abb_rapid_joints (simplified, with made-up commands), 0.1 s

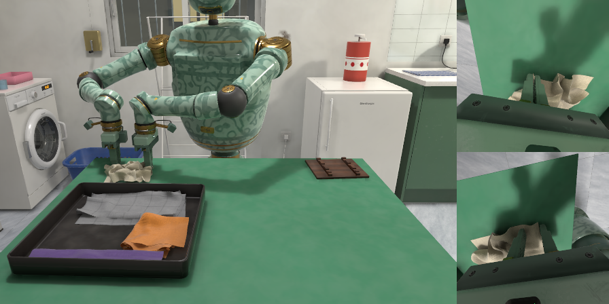R joints 69 45 -78 110 99 -105 -22, 448 -200 13, 2 1 -100, -88 -47 -2, 30. L joints 79 -1 -92 83 102 -104 48, 422 -79 13, 0 0 -100, 94 34 0, 3. Torso joints 282. Base. Camera 1291 643 479, -84 -41 -36, -44 90 -1
T_ROB_R: MoveAbsJ [68.9,45.5,-77.6,110.1,99.2,-105.3,-22.1], v10, fine, tool0;
T_ROB_R: g_MoveTo 29.7;
T_ROB_L: MoveAbsJ [79.1,-1.3,-91.8,82.9,102.4,-104.0,47.8], v10, fine, tool0;
T_ROB_L: g_MoveTo 2.5;
Set_torso [282.0];
Set_base [0.0,0.0,0.0];

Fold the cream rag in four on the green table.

T_ROB_R: MoveAbsJ [68.9,45.0,-77.5,109.4,98.9,-105.2,-22.4], v30, fine, tool0;
T_ROB_R: g_MoveTo 28.1;
T_ROB_L: MoveAbsJ [79.0,-1.3,-91.8,82.7,102.2,-104.0,47.6], v10, fine, tool0;
T_ROB_L: g_MoveTo 5.8;
